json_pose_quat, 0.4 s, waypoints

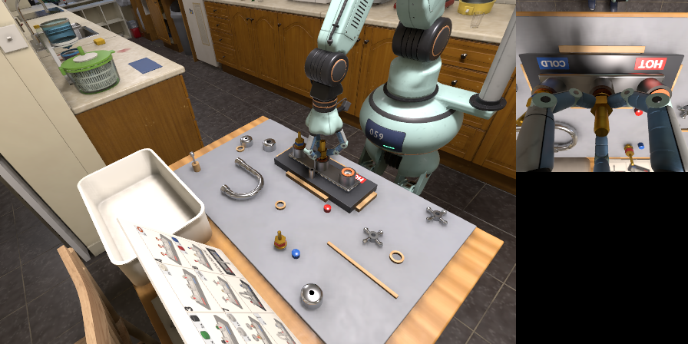R 401 -9 960, 1 0 -100, 49 87 1, 20, tips 0 -18 131, 15 8 132, -16 9 132. Base. Camera 896 406 1472, -41 -63 -66, -77 62 -12
{"arm": {"position": [0.401, -0.009, 0.960], "rotation": [0.002, 0.254, 0.967, 0.003], "gripper": 0.020, "thumb": [0.000, -0.018, 0.131], "index": [0.015, 0.008, 0.132], "middle": [-0.016, 0.009, 0.132]}, "base": [0.000, 0.000, 0.000]}

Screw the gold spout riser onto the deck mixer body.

{"arm": {"position": [0.401, -0.009, 0.955], "gripper": 0.005, "thumb": [0.000, -0.007, 0.124], "index": [0.000, -0.004, 0.120], "middle": [0.001, 0.002, 0.120]}}
